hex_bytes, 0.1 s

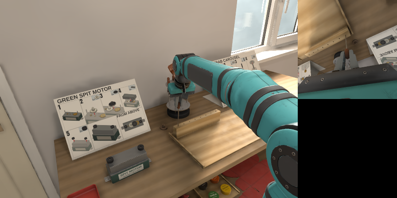R 103 453 805, -8 95 30, -98 -2 -21, 14. Base. Camera 651, -4 46 89, 100 8 0

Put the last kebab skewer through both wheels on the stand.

7E58007A0800800800FFF800800800
